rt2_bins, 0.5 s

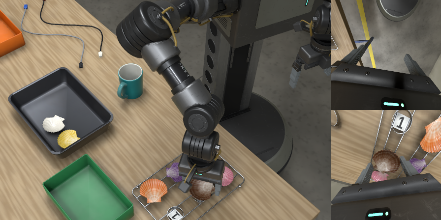R 507 -477 58, 5 6 -100, -66 -75 -8, 75. L 380 -72 194, 0 0 -100, 0 100 0, 110. Base. Camera 997 -795 1111, -57 25 -78, 41 91 -1

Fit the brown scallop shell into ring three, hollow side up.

0 128 128 110 129 131 128 91 128 128 128 128 128 128 0 128 128 128
